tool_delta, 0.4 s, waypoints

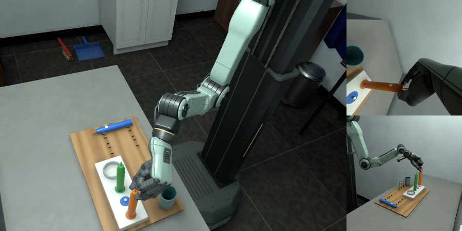R 14 786 403, -63 71 -31, 43 -2 -90, 4, tips 20 39 148, 22 71 150, 8 54 76, -14 51 68. Camera 1836, 11 74 66, 99 -15 0

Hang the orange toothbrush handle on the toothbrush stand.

R507497510499501500496t502516495i502484495m500500500r500500500
